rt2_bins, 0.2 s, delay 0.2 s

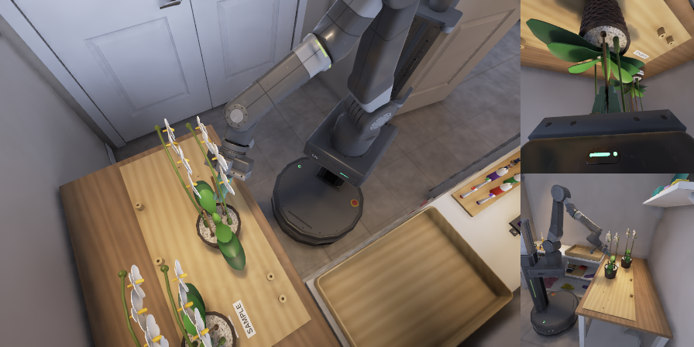R 569 -169 255, 71 18 -68, -24 97 0, 4. Base. Camera 708 57 874, -37 -26 -89, -62 79 2

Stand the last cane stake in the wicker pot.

0 126 128 123 128 126 128 254 128 128 128
